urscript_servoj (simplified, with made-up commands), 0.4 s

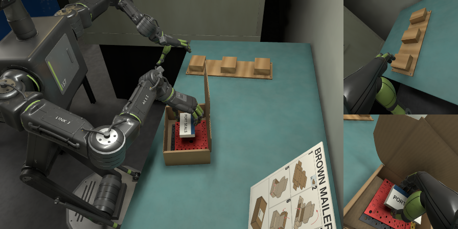R joints 75 21 -90 102 39 -79 80, 502 -2 942, 0 0 -100, 99 10 0, 50, tips 15 12 125, 20 77 126, 3 77 125, -12 77 121, -27 72 110. L joints 87 78 -103 128 42 -80 97, 413 364 960, 0 -1 -100, -79 -61 1, 96, tips 15 36 106, 21 -130 107, 4 -130 108, -12 -131 105, -30 -124 85. Torso joints 471. Base. Camera 614 -738 1690, -16 70 -69, 99 12 -11
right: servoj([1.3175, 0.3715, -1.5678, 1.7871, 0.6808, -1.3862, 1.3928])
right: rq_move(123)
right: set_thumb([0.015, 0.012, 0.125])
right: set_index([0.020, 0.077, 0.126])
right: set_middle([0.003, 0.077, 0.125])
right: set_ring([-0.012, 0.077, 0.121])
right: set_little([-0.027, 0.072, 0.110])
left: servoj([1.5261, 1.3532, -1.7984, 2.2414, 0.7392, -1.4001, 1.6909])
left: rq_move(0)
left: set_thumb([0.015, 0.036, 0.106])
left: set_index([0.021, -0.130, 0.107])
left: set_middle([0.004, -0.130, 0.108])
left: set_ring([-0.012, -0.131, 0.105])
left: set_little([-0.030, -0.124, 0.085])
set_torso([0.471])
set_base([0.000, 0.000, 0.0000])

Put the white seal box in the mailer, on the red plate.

right: servoj([1.2478, 0.3596, -1.5983, 1.7338, 0.6045, -1.3339, 1.4086])
right: rq_move(163)
right: set_thumb([0.014, 0.028, 0.123])
right: set_index([0.020, 0.067, 0.124])
right: set_middle([0.004, 0.072, 0.125])
right: set_ring([-0.012, 0.075, 0.121])
left: set_thumb([0.015, 0.037, 0.106])
left: set_little([-0.031, -0.125, 0.083])
set_base([0.000, 0.000, 0.0001])
